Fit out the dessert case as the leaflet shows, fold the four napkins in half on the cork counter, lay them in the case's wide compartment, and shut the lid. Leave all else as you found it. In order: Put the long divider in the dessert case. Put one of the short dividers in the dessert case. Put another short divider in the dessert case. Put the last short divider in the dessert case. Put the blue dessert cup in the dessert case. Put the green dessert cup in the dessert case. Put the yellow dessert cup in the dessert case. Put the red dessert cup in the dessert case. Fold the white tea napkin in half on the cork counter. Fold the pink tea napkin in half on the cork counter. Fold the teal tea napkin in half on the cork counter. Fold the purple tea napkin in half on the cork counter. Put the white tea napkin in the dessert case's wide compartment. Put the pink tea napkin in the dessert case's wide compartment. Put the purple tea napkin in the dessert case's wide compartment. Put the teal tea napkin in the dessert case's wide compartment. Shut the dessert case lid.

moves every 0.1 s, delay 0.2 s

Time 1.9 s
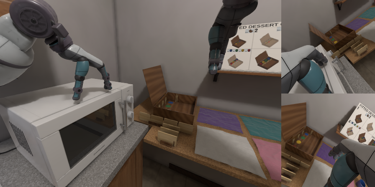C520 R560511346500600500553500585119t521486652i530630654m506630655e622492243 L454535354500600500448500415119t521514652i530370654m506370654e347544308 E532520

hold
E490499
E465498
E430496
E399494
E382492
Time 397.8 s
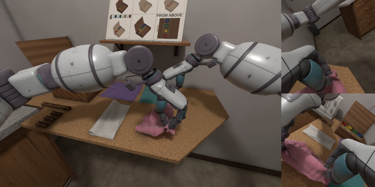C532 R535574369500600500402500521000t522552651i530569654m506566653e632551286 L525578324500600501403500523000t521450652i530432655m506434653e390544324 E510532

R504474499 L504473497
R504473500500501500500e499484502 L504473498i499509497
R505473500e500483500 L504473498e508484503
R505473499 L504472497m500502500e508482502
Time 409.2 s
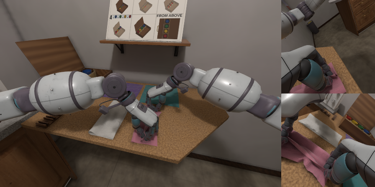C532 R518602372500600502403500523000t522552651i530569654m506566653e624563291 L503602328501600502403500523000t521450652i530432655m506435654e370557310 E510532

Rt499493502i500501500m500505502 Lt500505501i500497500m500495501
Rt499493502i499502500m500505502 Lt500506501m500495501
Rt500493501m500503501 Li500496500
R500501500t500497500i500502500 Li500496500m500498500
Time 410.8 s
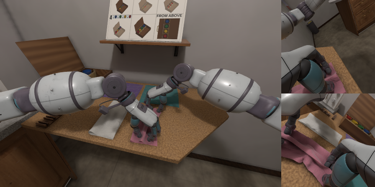C532 R518602372500600502403499523022t522537653i530578655m506580655e624563291 L503602328500600502403500523026t522466653i530418654m506421655e370557310 E510532

R500501500m500505500 Lt500505500i501496501m500497500
Rt500497500i500506500m500505500 Lt500505500i501495501m500496500
R500502501t500495500i500506500m500505500 Lt500506500i500493500m500496500
Rm500505500 Lt500504500
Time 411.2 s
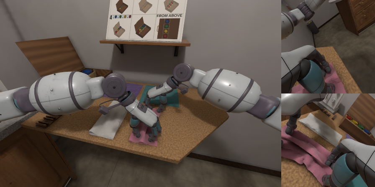C532 R518603372500600502403499523026t521536653i530583654m506582654e624563291 L503602328501600502403500523033t522470653i530415655m506418655e370557310 E510532

Rt500495500i499506501 Li500491500m500495500
R500501500t500495501 L500501501i500493500
Rt500495501 Lm500496500
Rt500496500i500505500m500502500 Lt500503500i500494500m500495500
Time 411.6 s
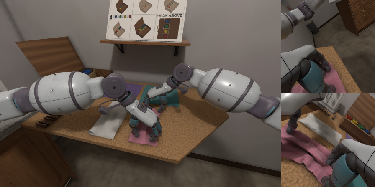C532 R518603372500600502403499523037t521531653i530588654m506588654e624564291 L503603328501600502403500523043t521474653i530409654m506413654e370557310 E510532

R500502501t500497500i500504500m500501500 L500502500t500505500i500496500m500495500
Rt500497500i500504500 Lm500495500
Rt500495500i500505501m500502500 Lt500508500i500495500m500493500
Rt500494500i501504501 Lt500508500m500493500
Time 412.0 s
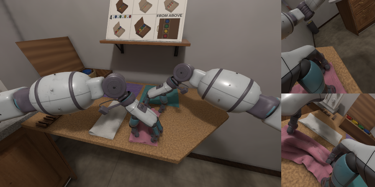C532 R518603372500600502403499522042t521528653i529591654m506590654e624564291 L503603328501600502403500523050t521476653i530404654m506408654e370557310 E510532

hold
Rt500498500 Lt500503500i500498500
Rt500501500i500502500 Lt500495500i500501500m500500501
Rt500502500i500501500 Lt501489500i500505500m500503500
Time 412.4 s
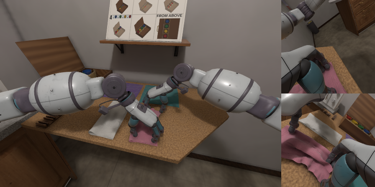C532 R518602372500600502403499523049t521523653i530593655m506591654e624564291 L503603328501600502403500523061t521483653i530401654m506402654e370557310 E510532

Rt500503500i500498500m500499500 L501501500500500500500t501485499i500509500m500505500
Rt500506499i500495499 Lt501487498
Rt500508499i500493499m500497499 Lt500492499i500506500m500504500
Lt500498500m500503500
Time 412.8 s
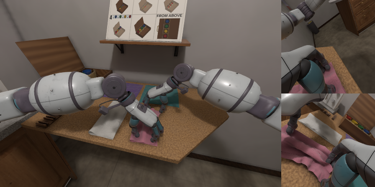C532 R518602372500600502403499523047t521525653i530593655m506591654e624564291 L503603328501600502403500523045t522471652i530407654m506405654e370558310 E510532

Rt500502500i500497500m500498500 Lt499502501i500502500m500503500
hold
R500501500t500498501 Lt500502501
Lt500502501m500501500
Rm500499500 Li500501500
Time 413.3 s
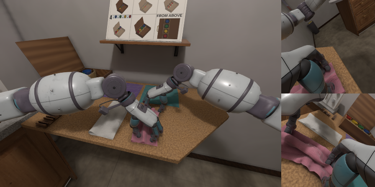C532 R518603372500600502403499523037t521530653i530587654m506588654e624564291 L504603328501600502403501523039t522469653i530409654m506410654e370558310 E510532

Lt500502500
R500501500500500498500
R499500501499500495500t500497500i500501500m500501500
R498500501499500493500t500496500i500502500m500502500
R497500501498500491500i500503500m500503500
R496500501498500492500
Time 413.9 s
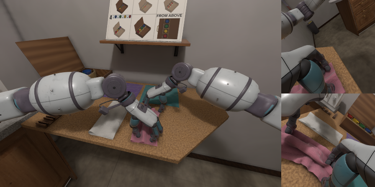C532 R518602372504600501403503523039t521528653i530587654m506588654e623562292 L503603328501600502403500523040t521470653i530409654m506410654e370558310 E510532

R494501502498500494500i500503501
R494502502499500496500i500504501
R494502502
R493502502i500506501
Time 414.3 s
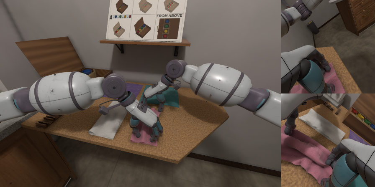C532 R517602373513599499403513522042t521526653i530587654m506590654e619559296 L504603328501600502403501523041t521471653i530409654m506410654e370558310 E510532

R492503503i500507502m500500501
R492502503
R493502502i500508502
Ri500508501
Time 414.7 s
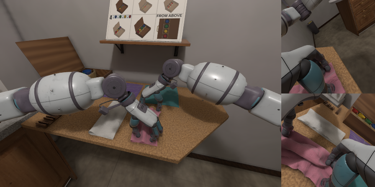C532 R514602373514599498404514522042t521526653i530587654m506590654e616558298 L503603328501600502403501523041t521471653i530409654m506410654e370558310 E510532

Ri500508501
R499504501i500509501
hold
Ri500506501m500499500
Rt500503500i500497500m500495499
Rt500505500i500495500m500494500
R499503501501500500500i500495500m500495500
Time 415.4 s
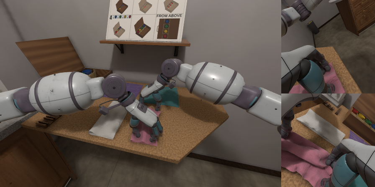C532 R513601374514599499403514522043t521526653i530588655m506590655e615558299 L503603328501600502403501523040t521471653i530409654m506410654e370558310 E510532

R500503501501500501500t500504500i500495500m500495500
Rt500503500i500495500m500495500
R501502501500501501500t500503500i500495500m500495500
R501502501500501501500t500504500i500495500m500495500
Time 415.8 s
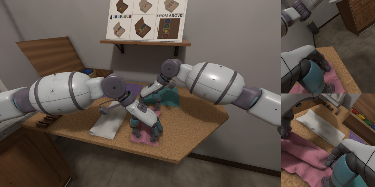C532 R512602374513599499403513522032t521531653i530583655m506584655e616559299 L504603328501600502403501523041t521471653i530409654m506410654e370558310 E510532

R501502501500500501500t500504500i500495500m500495500
R500502501501500502500t500504500i500495500m500495500
R500502502t500504500i500495500m500495500
R501502502500500502500t500504500i500495500m500495500
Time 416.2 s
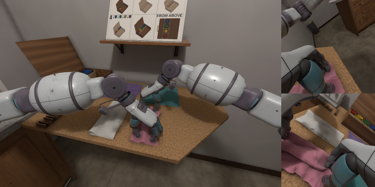C532 R512602374511599499403511523023t522534653i530578655m506578655e616559298 L504603328501600502403501523041t521471653i530409654m506410654e370558310 E510532

R501502502t500504500i500495500m500495500
R500502502501500501500t500504500i500495500m500494500
R500502502501500501500t500504500i500495500m500494500
R501502502501500502500t500504500i500495500m500494500
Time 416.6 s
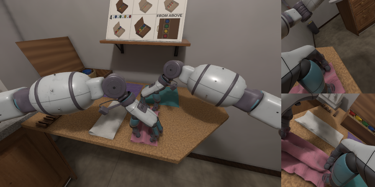C532 R512602374508600499403508523011t522540653i530571655m506571655e617561297 L504603328501600502403501523041t521471653i530409654m506410654e370558310 E510532

R501502502t499505500i500495500m500494500
R501502502500500501500t499505500i500494500m500495500
Rt500505500
Rt500506500
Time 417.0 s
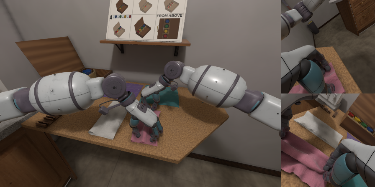C532 R512602375506600501403506523001t522544653i530566655m506565655e617562297 L504603328501600502403501523041t521471653i530409654m506410654e370558310 E510532

Rt500504499i500497499
Rt500508498i500495498m500497499
Rt501512496i500492497m500496498
Rt501515496i499491497m500495498
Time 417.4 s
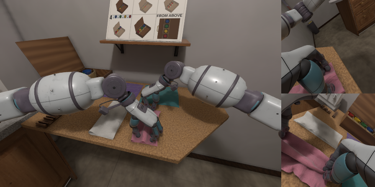C532 R512602375506600500403506523000t521545654i530563655m506562655e617562297 L504603328501600502403501523041t521471653i530409654m506410654e370558310 E510532

Rt501515495
hold
hold
R501499501500500499500t502516495i500490496m501496498
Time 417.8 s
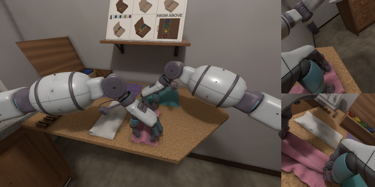C532 R512602375506600500403506523000t521545654i530562655m505560655e617562297 L504603328501600502403501523041t521471653i530409654m506410654e370558310 E510532

R500496501500500498500t502518495i500489496
R500492502499500497500t502518494m501496497
R499490502498500496500
R499488502498500495500m501495497
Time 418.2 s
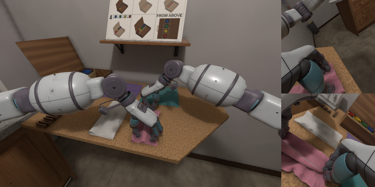C532 R512602375507600500403507523000t521546654i531562655m505560655e617561297 L503603328501600501403501523041t522471653i530409654m506410654e370558310 E510532

R498488502498500494500
R499488502498500494500
R499489502498500495500e492483507
R499491502499500496500e493486506
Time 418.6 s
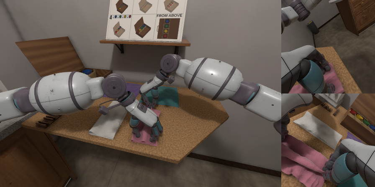C532 R512597376514599498404514523000t521546654i531561655m506561655e613556300 L504603328501600501403501523041t522471653i530409654m506410654e370558310 E510532

R499494502499500497500
R500497501
hold
R500500500
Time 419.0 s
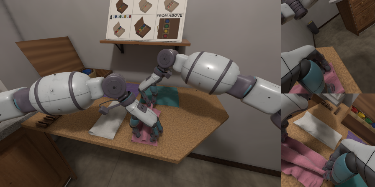C532 R512593376520598496405521522000t521546654i531561655m506561655e610551303 L504603328501600502403501523041t521471653i530409654m506410654e370558310 E510532

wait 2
R502501501
R505501502
R508501502500500501500
R509501502
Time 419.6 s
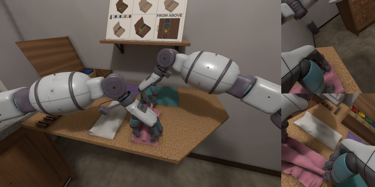C532 R512593376520598496405521522000t521546654i531561655m506561655e610551303 L504603328501600502403501523041t521471653i530409654m506410654e370558310 E510532

R511502503500500502500
R511502503
R511503503501501502500
R510502502501500502500
